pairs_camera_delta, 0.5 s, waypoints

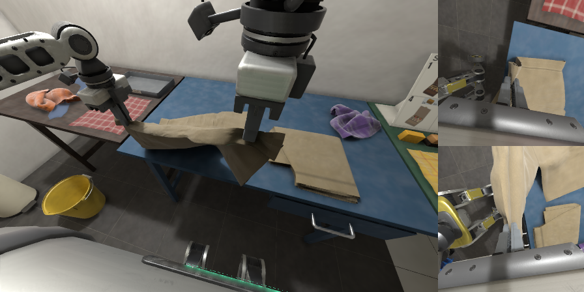R 52 -24 241, -1 64 77, 29 -73 61, 4. L -293 -80 460, 2 65 76, 30 -73 62, 5. Base. Head 12 50. Camera 1255, 0 -64 -77

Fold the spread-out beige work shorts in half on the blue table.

R: position x=+4 y=+3 z=+11 rotation rx=-0.4 ry=+0.6 rz=-0.5 grip=-4 | L: position x=+1 y=+0 z=+7 rotation rx=+0.3 ry=-0.8 rz=+0.4 grip=-5
